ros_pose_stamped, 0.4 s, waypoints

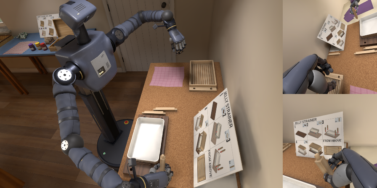R 632 -311 144, -22 73 -65, 96 29 1, 17, tips 15 31 124, 21 63 125, 4 62 125, -12 58 121, -28 60 109. L 440 349 310, 0 0 -100, -82 57 0, 23, tips 15 -28 124, 21 -65 125, 4 -66 125, -13 -66 122, -27 -68 109. Base. Camera 822 -583 917, -45 57 -68, 86 49 -16
right_pose: {position: {x: 0.6317, y: -0.3111, z: 0.1438}, orientation: {x: -0.538, y: -0.732, z: -0.252, w: 0.333}}
right_gripper: {position: 0.0167}
right_thumb: {thumb_x: 0.0153, thumb_y: 0.0310, thumb_z: 0.1242}
right_index: {index_x: 0.0212, index_y: 0.0630, index_z: 0.1253}
right_middle: {middle_x: 0.0042, middle_y: 0.0624, middle_z: 0.1254}
right_ring: {ring_x: -0.0122, ring_y: 0.0580, ring_z: 0.1213}
right_little: {little_x: -0.0277, little_y: 0.0596, little_z: 0.1093}
left_pose: {position: {x: 0.4404, y: 0.3490, z: 0.3103}, orientation: {x: -0.465, y: 0.885, z: -0.002, w: 0.001}}
left_gripper: {position: 0.0228}
left_thumb: {thumb_x: 0.0148, thumb_y: -0.0280, thumb_z: 0.1244}
left_index: {index_x: 0.0208, index_y: -0.0655, index_z: 0.1252}
left_middle: {middle_x: 0.0044, middle_y: -0.0661, middle_z: 0.1250}
left_ring: {ring_x: -0.0130, ring_y: -0.0660, ring_z: 0.1218}
left_little: {little_x: -0.0273, little_y: -0.0684, little_z: 0.1094}
base: {forward: 0.0000, left: 0.0000, turn_left: 0.000}

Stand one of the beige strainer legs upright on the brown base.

right_pose: {position: {x: 0.5771, y: -0.3265, z: 0.1354}, orientation: {x: -0.511, y: -0.691, z: -0.303, w: 0.412}}
right_gripper: {position: 0.0019}
right_thumb: {thumb_x: 0.0150, thumb_y: 0.0491, thumb_z: 0.1183}
right_index: {index_x: 0.0204, index_y: 0.0528, index_z: 0.1221}
right_middle: {middle_x: 0.0045, middle_y: 0.0554, middle_z: 0.1225}
right_ring: {ring_x: -0.0122, ring_y: 0.0570, ring_z: 0.1213}
right_little: {little_x: -0.0276, little_y: 0.0603, little_z: 0.1094}
left_pose: {position: {x: 0.4402, y: 0.3495, z: 0.3103}, orientation: {x: -0.465, y: 0.885, z: -0.001, w: 0.001}}
left_gripper: {position: 0.0226}
left_thumb: {thumb_x: 0.0148, thumb_y: -0.0281, thumb_z: 0.1244}
left_index: {index_x: 0.0207, index_y: -0.0648, index_z: 0.1252}
left_middle: {middle_x: 0.0044, middle_y: -0.0662, middle_z: 0.1250}
left_ring: {ring_x: -0.0130, ring_y: -0.0654, ring_z: 0.1218}
left_little: {little_x: -0.0273, little_y: -0.0685, little_z: 0.1094}
